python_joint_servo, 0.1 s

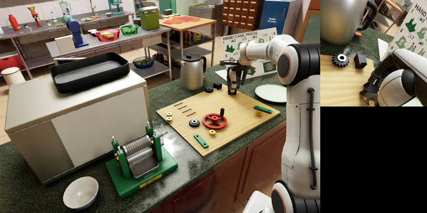R joints 53 24 85 -11 38 -8, 502 -564 54, 0 0 -100, 58 -81 0, 24, tips 22 43 176, 29 89 178, 5 87 178, -18 82 173, -39 85 155. Torso joints 303. Base. Camera 124 412 626, 58 -59 -56, -75 -66 -9
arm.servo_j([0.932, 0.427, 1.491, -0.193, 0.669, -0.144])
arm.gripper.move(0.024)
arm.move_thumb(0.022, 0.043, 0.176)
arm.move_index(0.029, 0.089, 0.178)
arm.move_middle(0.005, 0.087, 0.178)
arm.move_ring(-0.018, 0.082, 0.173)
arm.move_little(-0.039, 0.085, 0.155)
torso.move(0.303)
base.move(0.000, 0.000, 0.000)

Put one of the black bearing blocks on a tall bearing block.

arm.servo_j([0.932, 0.425, 1.478, -0.197, 0.685, -0.149])
arm.gripper.move(0.009)
arm.move_thumb(0.023, 0.056, 0.172)
arm.move_index(0.030, 0.081, 0.175)
arm.move_middle(0.006, 0.083, 0.177)
